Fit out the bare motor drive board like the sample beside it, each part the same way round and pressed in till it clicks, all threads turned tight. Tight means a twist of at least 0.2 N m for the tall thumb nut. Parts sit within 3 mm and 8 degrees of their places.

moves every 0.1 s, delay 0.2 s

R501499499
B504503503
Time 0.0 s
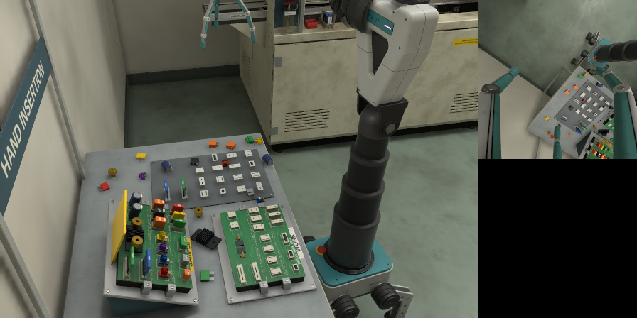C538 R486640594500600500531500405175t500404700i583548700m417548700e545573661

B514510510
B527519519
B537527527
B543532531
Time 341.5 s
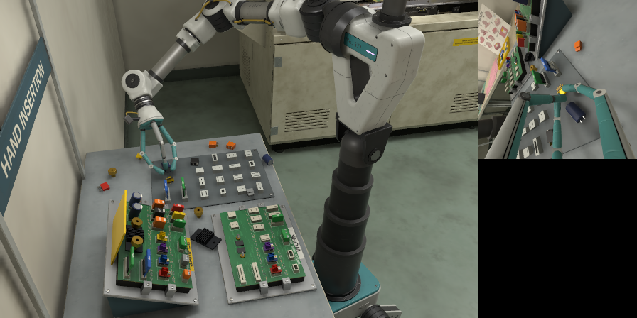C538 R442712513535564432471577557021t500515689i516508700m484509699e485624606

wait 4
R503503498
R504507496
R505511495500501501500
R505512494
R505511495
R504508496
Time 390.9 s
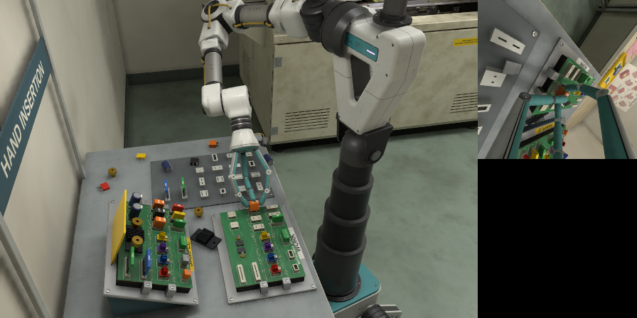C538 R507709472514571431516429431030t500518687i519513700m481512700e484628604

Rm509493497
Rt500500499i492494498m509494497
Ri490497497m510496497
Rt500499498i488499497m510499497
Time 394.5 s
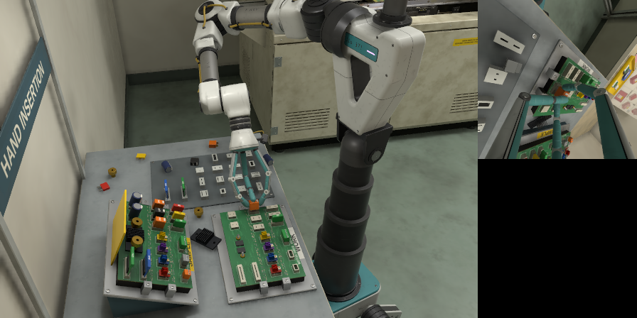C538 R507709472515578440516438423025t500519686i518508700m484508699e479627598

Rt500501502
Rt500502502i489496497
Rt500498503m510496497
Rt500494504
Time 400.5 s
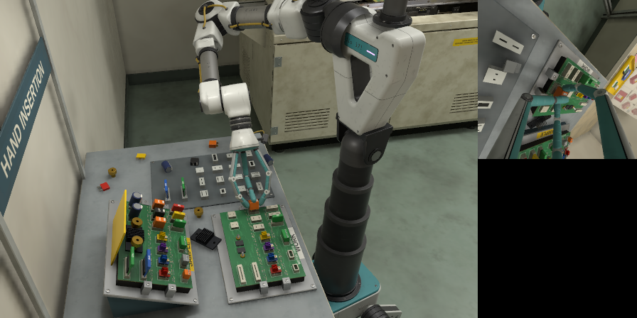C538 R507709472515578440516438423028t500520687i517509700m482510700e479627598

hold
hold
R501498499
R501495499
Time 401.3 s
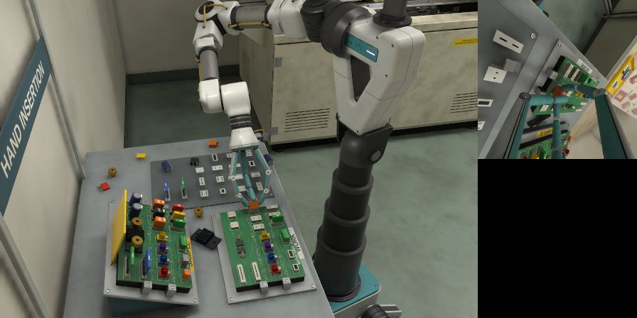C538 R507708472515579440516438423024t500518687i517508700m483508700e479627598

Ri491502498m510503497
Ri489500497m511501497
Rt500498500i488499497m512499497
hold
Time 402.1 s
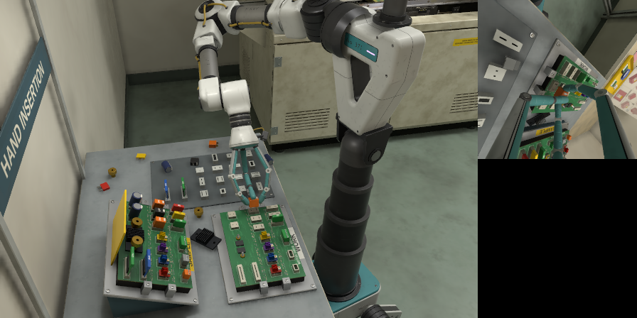C538 R507707472515579440516438423028t500519686i517511700m483512700e479626598

R502499499504500500500
R502500499507500500500
R503500498510500500500e496514488
R502500498511501500500e502528491
R502501499509501500500
R501501500
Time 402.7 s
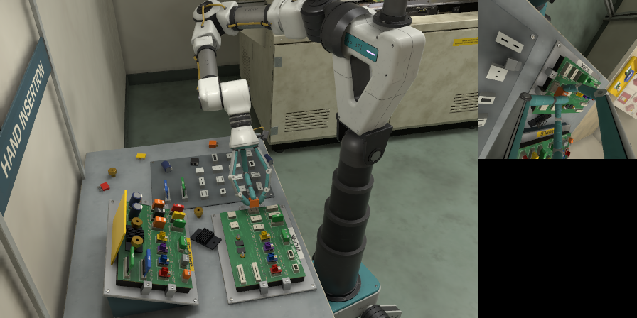C538 R507707472515582444516443420028t500519686i517511700m483512700e477627596

R501502500e504508503
R501502500
R501502499
hold
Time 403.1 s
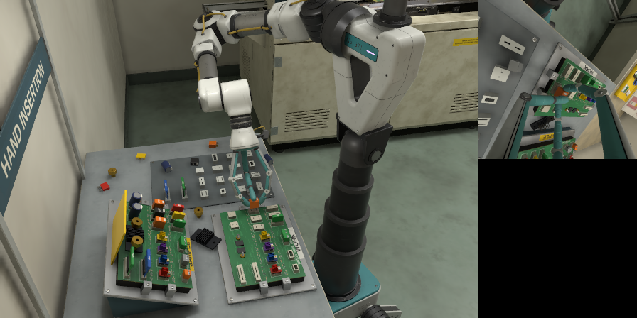C538 R507708472514586451515449415028t500519686i517511700m483512700e478634593

R502501498
R502501499
R502502499
R502503500
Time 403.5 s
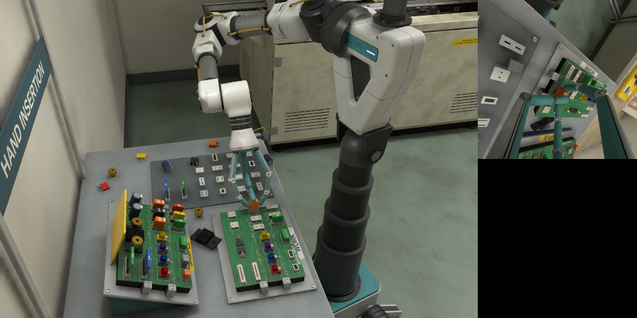C538 R507708472514586451515449415028t500519686i517511700m483512700e478635593

R502504500
R502505500
R502506500t500498502i497496499
R502506501t500497503i497495499
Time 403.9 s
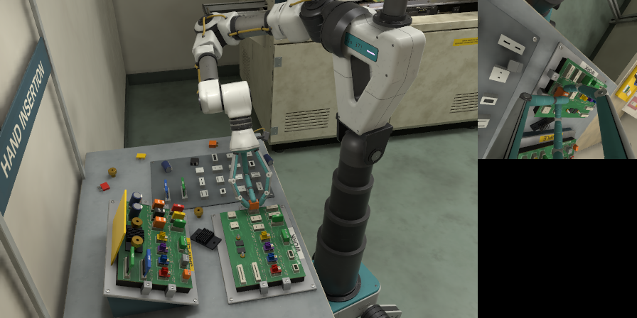C538 R507709472514586451515449415028t500520686i517511700m483512700e478635593

R502506501m510497498
Rt500493505i495497499
Rt500490506i495498499m509495497
Ri496498499m510494497
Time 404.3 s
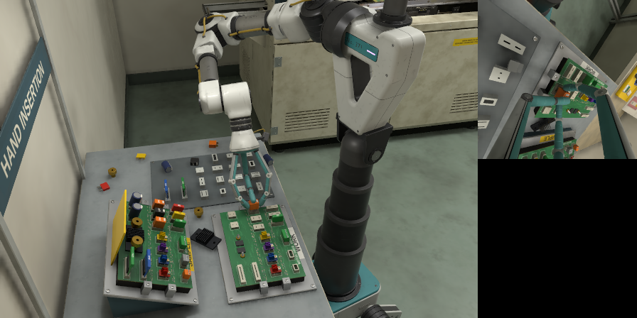C538 R507709472514586450515448416031t500523684i519510700m484514700e479635594

hold
hold
hold
hold
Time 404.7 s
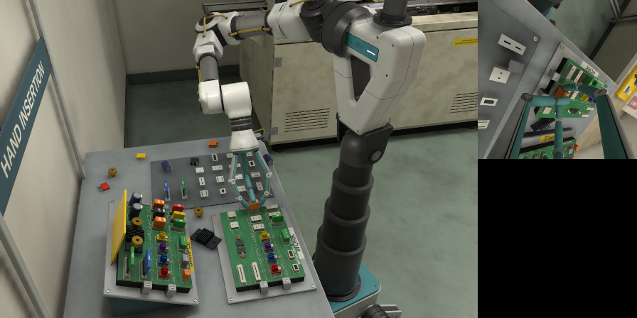C538 R507709472514585450515448416031t500523685i519510700m484513700e479635594

hold
R502502500
R503499499
hold
R503500499
hold
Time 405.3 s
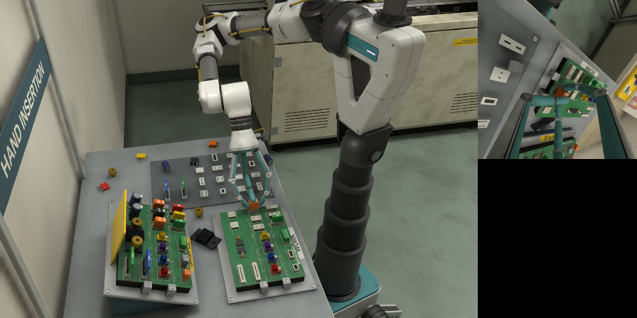C538 R507709472514586450515448416029t500521686i519509700m484512700e479635594

hold
Rt500498502i494500499m502495500
Rt500497502i491500498m503492500
Rt500496503i488500497m504491499
Rt500494504i487500497m506492498
Rt500493505i487501497m508495497
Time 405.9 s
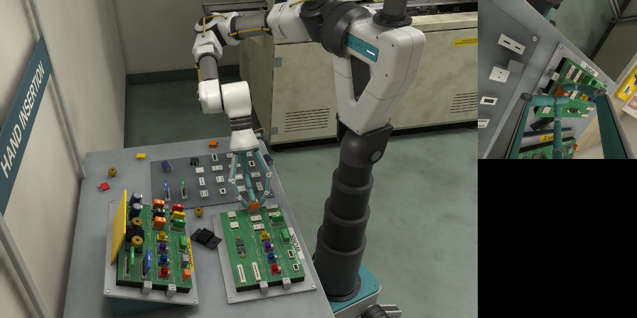C538 R507709472514586451515449415028t500521686i518509700m482509700e478635593

Rt500491505m510499497
hold
hold
hold
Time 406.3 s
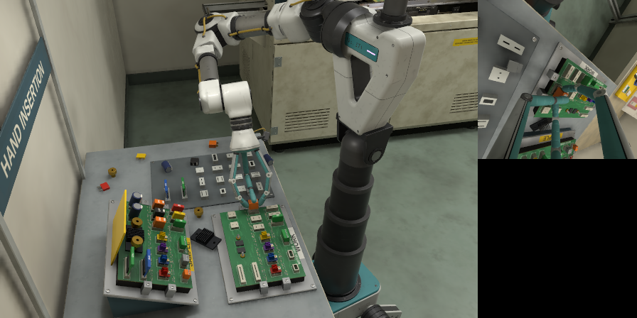C538 R507709472514586450515449416027t500521686i516510700m481506700e478635593

R501499500
R501496500
R501494500
R501493500
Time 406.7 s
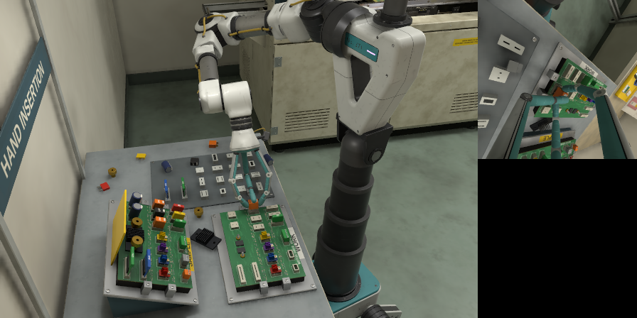C538 R507709472514586451515449415026t500520686i516510700m481506700e478635593

hold
R502496499
hold
R502498499
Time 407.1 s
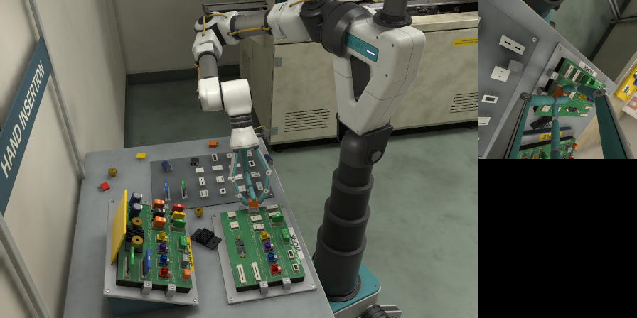C538 R507707472514586451515449415025t500519687i516509700m482505700e478635593

hold
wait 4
R501483500e505502507
R499469501501499501500e506504506
R489466507507497507500e499500498
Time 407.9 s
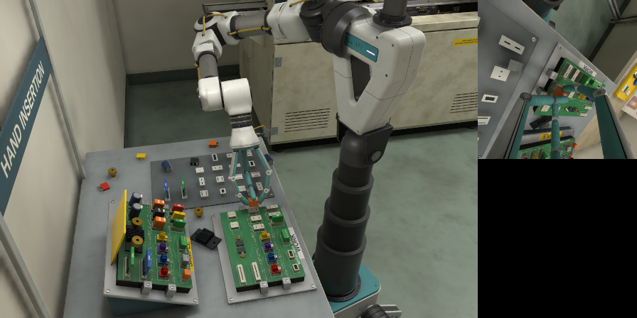C538 R507707472514586451515449415025t500519687i516509700m482505700e478635593

R478475514514494513500
R468487518520491519500
R463496521523489521500
R462500522525489521500
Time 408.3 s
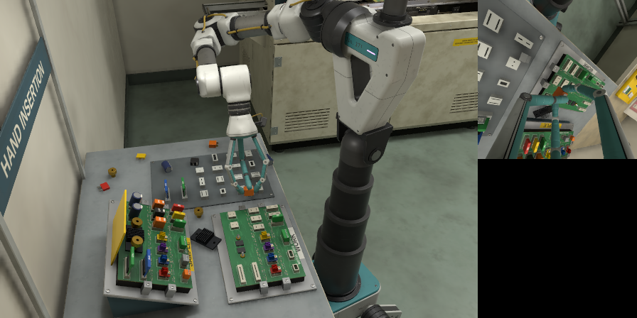C538 R502698475509591459522458412025t500519687i516509700m482505700e478635592

R462502523526489520500
R461503522527488519500
R461504522528488519500
R461504522529488518500e483486464
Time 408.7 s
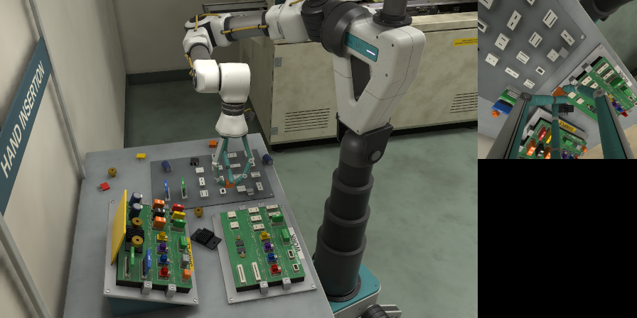C538 R488699484491598484540489409025t500519687i516509700m482505700e471632582

R462505523529489517500
R461505523529489516500
R462506523530489515500
R462507522530489514500e490485465
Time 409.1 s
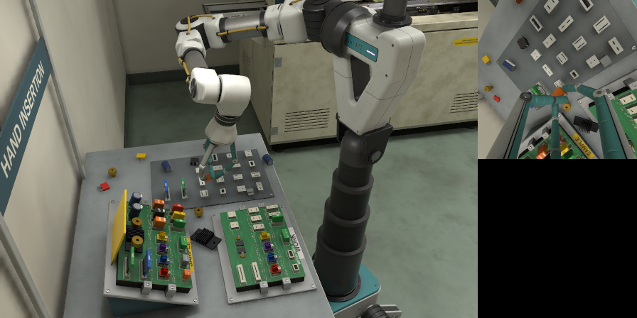C538 R474701493472595511550525417025t500519687i516509700m482505700e466628569

R462507522531490513500e489476460
R461508522531491512500e489468457
R462511522530492511500e492470453
R469521519525493509500e495478455
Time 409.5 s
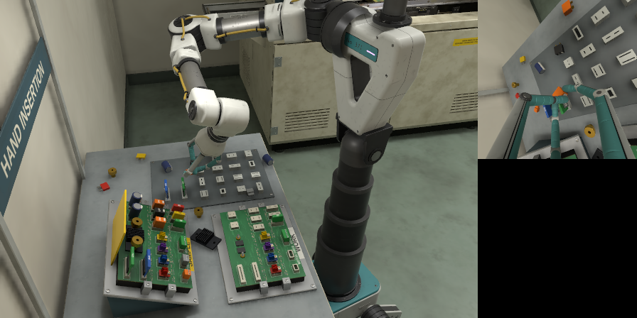C538 R460703502455582537553557437025t500519687i516509700m482505700e462624557

R478532514517495506500e499494463
R488536508510497504500e501508475
R495534504e502515485
R500524501
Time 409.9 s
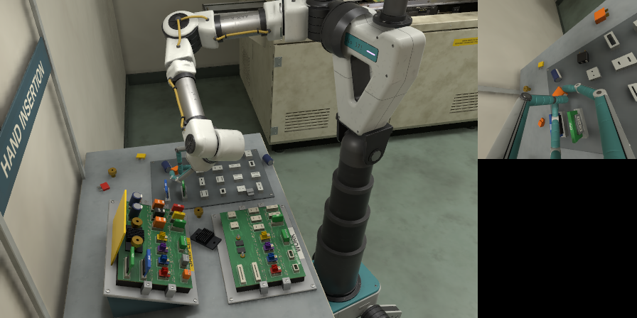C538 R450709508445565552550576459025t500519687i516509700m482505700e461616543

R501514500500500500500
hold
hold
hold
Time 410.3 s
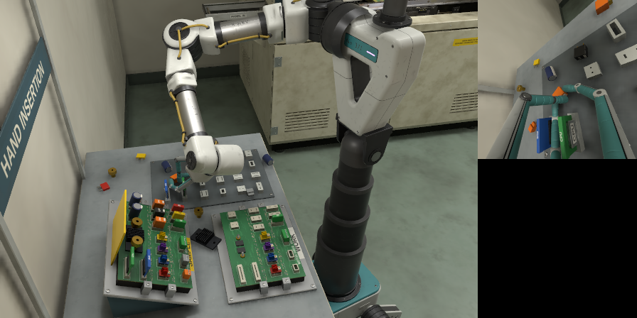C538 R449717509444563554550577461025t500519687i516509700m482505700e461620538

hold
Rt500501500i506504500m494504500
Ri505503500m495503500
Ri505503499m495503499
Rt500499500i505502500m496503500
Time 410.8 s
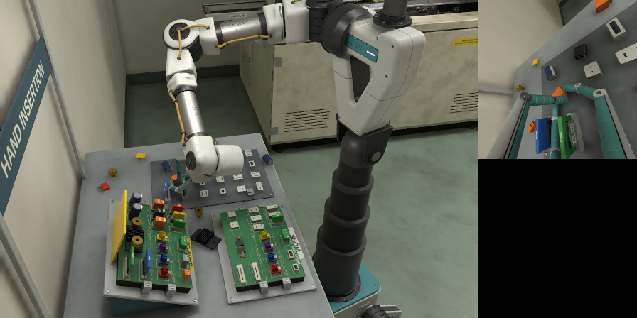C538 R449717509444563554550577461026t500519687i516510700m481505700e461621538

Rt500499500i503501500m499504500
Rm500504500
Rm501503500
Rm501502500
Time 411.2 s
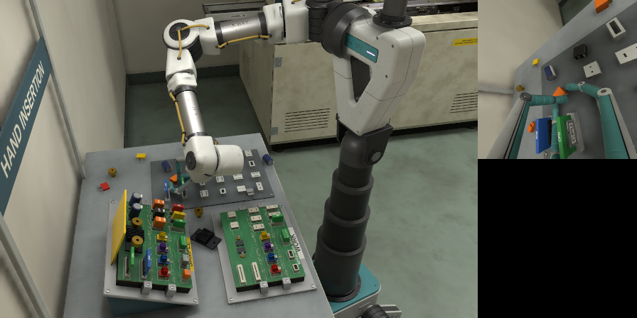C538 R449717509444563554550577461036t500519687i523514700m475510700e461621538

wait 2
R504493498m501502500
R506487496m502503500
R507481495m501501500
R507480495m500499500
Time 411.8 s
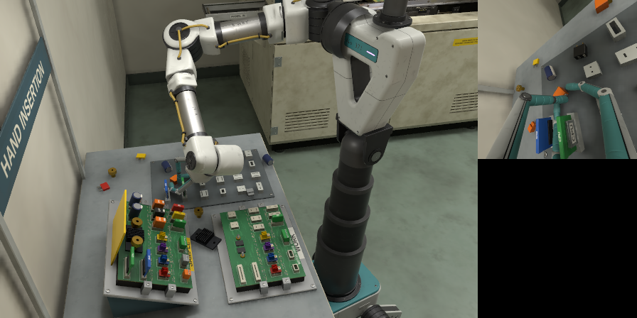C538 R449717509444563554550577461036t500519687i523513700m477513700e461621538

R505485496m499499500
Rm499499500
hold
hold
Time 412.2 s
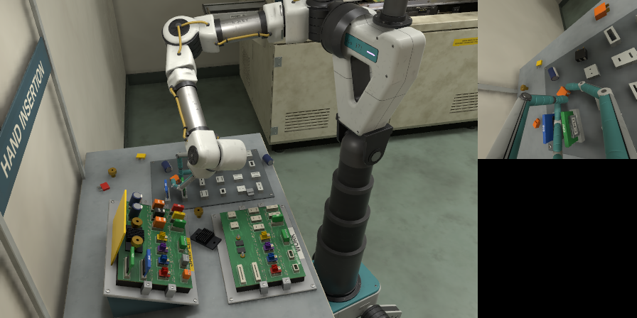C538 R450712508444563553550577461035t500519687i523513700m478514700e461618538

hold
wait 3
R500503502497500499500
R497507503494500498500
R495511505492500497500
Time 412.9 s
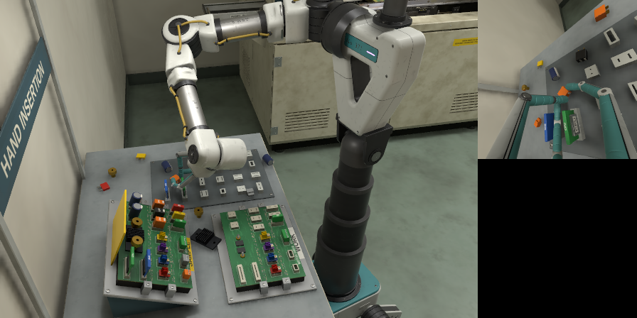C538 R451711507444563554550577461036t500519687i523513700m477513700e461618538

R494512506491500497500
R496510505
R498508503496500498500
hold
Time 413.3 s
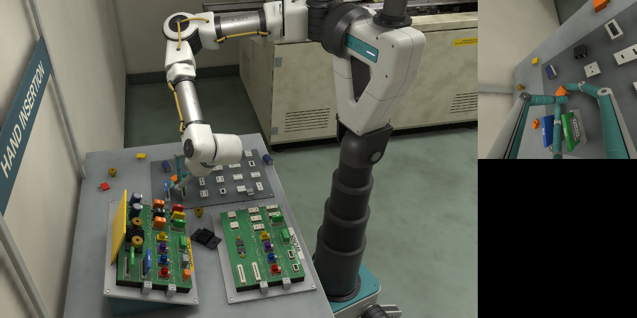C538 R449715509446569548552572454036t500519687i523513700m477513700e461618544

R500502500
hold
hold
hold
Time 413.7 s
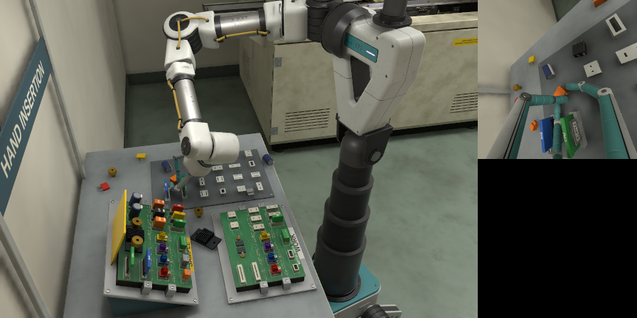C538 R448717509447571546553570453036t500519687i523513700m477513700e461618547

Ri494496500m506497500
hold
Ri493496500m506497500
Rm504498500
Ri494497499m506496499
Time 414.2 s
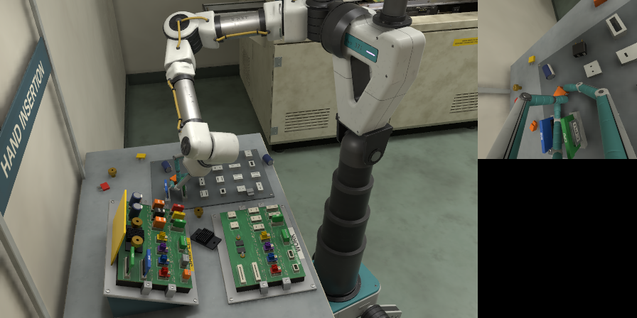C538 R448717509447571546553570453029t500519687i519511700m481511700e461618547

Ri491497498m507496499
Ri489497497m508497499
Ri489498497m510498498
Ri489500497m512500497
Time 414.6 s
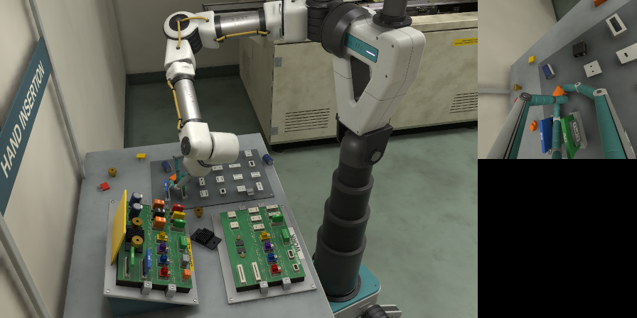C538 R448717509447571546553570453026t500519687i517508700m482508700e461618547

Ri489501497m513501497
hold
hold
R502495500
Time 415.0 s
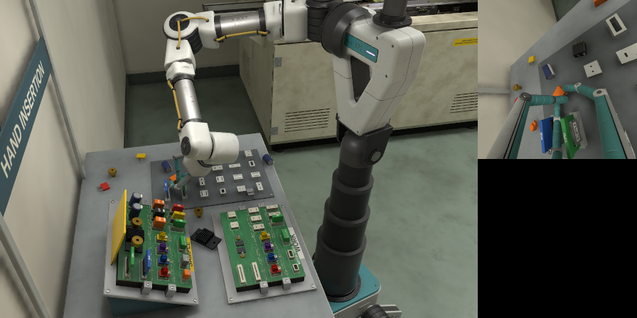C538 R448717509447571546553570453026t500519687i517509700m482510701e461618547

R502491500
R501488499
R501487499
R501490499
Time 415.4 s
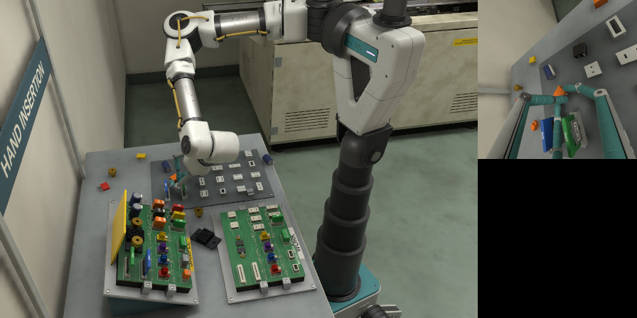C538 R448715509447571546553570453026t500519687i517510700m483510701e461618547

hold
hold
hold
hold
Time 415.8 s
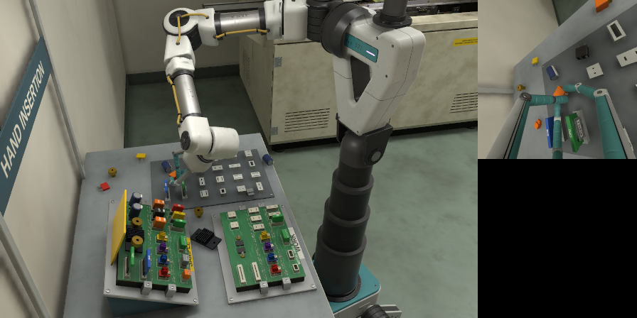C538 R448713509447571546553570453026t500519687i517510700m483510701e460616548

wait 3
R502482500
R504467498498500500500e499478511
R514461492490502498500
R526466486480505495500
R536476481473507492500
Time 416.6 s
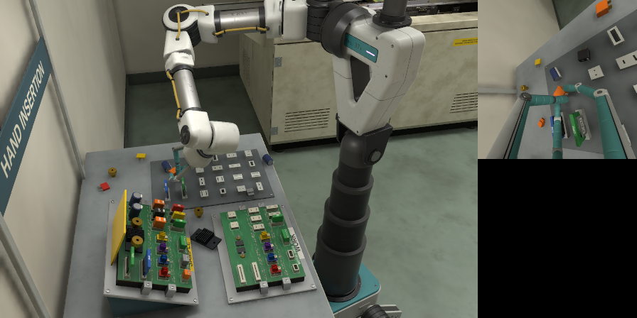C538 R449707509447572546553570452027t500519687i517510700m483510701e460614549

R539483479469508490500
R541488478468508489500
R541490477468508488500e512502551
R542491477468509486500
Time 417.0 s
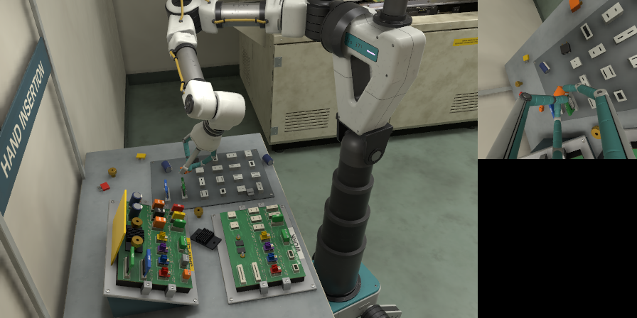C538 R458701503455585529554552434027t500519687i517510700m483510701e461609560

R541491477469509486500
R542492477469510484500
R542492478470510484500
R541493478470510483500
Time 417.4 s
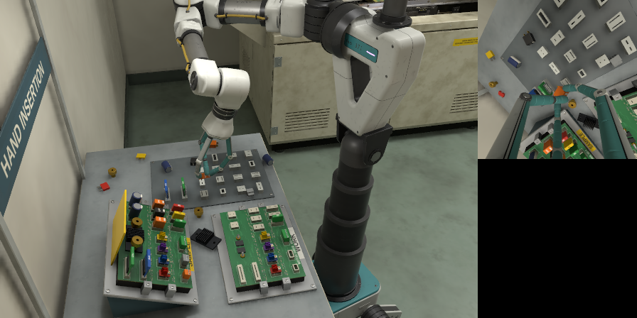C538 R474699493472596497551513415027t500519687i517510700m483510701e465611575

R541494478471509482500e527510550
R541494477471509481500
R541494477471509480500
R541495477472508479500
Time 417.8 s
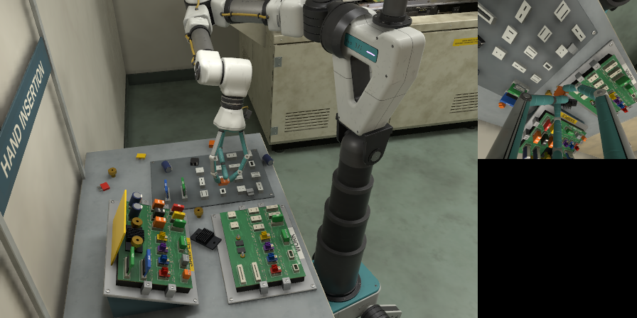C538 R488697484489594468540475412027t500519687i517510700m483510701e471615589

R539499478473508480500
R533511481478506483500
R525524486484505487500
R515532491490502492500
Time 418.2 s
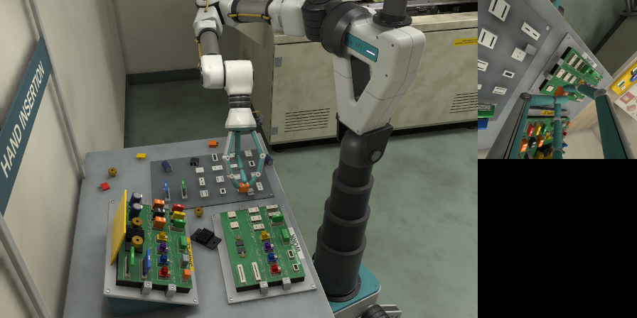C538 R500696476503583445525446420027t500519687i517510700m483510701e480619601

R509532495495501496500e504512502
R505523498
hold
hold
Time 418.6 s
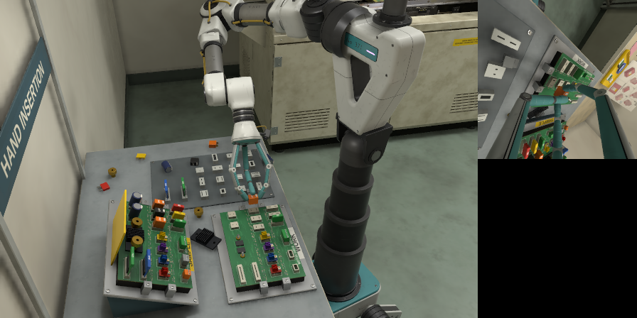C538 R506704472510574433515433428026t500519687i517510700m483510701e483625604

R502501500
hold
hold
hold
hold
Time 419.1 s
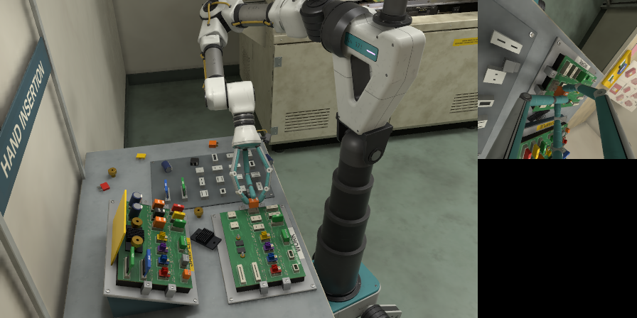C538 R507707472510574433515432428026t500519687i517510700m483510701e483626603

hold
R502501499499499500500
R502502499498498499500
R502503499
R501503499
R501503499
hold
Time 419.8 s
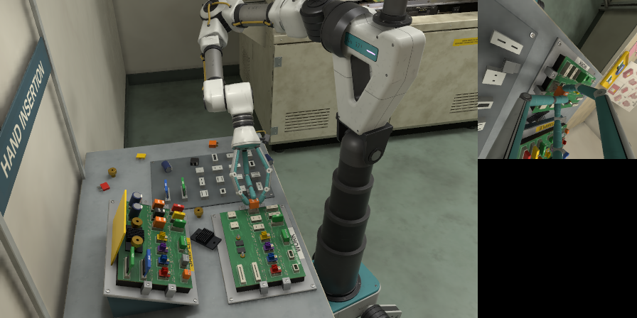C538 R507707472512573432515431429026t500519687i517510700m483510701e483626604

R502502499
hold
R502501498
R502501498
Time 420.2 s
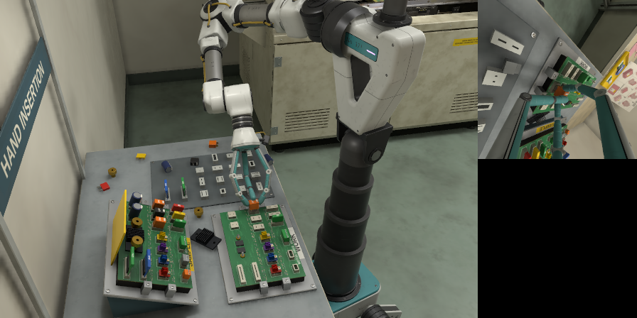C538 R507708472512572432515431429027t500519687i517510700m483510701e483627604

R502502498
R502503499
R502504499
R502505500
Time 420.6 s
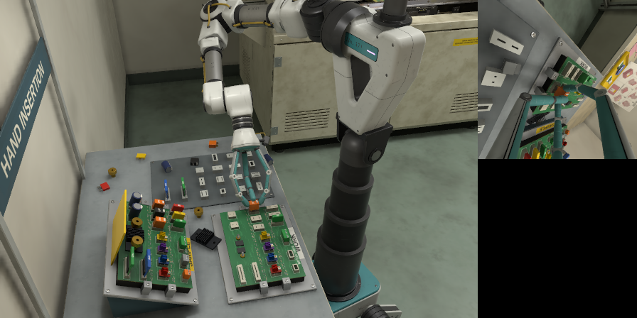C538 R507709472512572432515431429027t500519687i517511700m483511701e483627603

R502505500
R502506500
hold
Rt500498502
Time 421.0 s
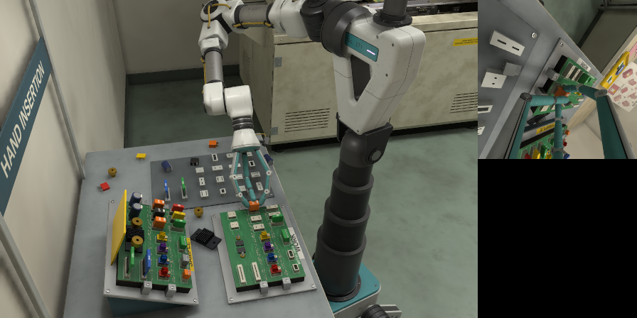C538 R507710472512572431515430430029t500520686i517513700m483513701e483627603

Rt500496503
R501504499t500494504m512495497
Rt500492504
Rt500490505
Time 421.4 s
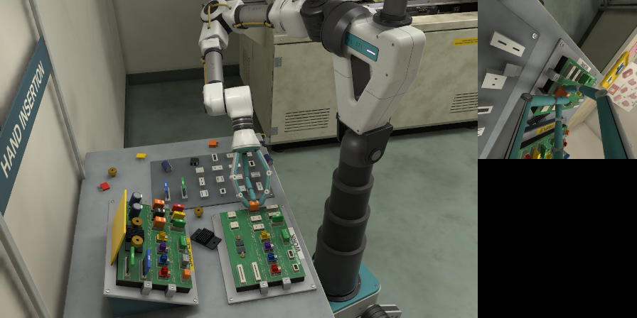C538 R507710472512572431515430430030t500521686i517513700m483513701e483628603

Ri506504500m494504500
hold
Rm495505500
Rm497502500
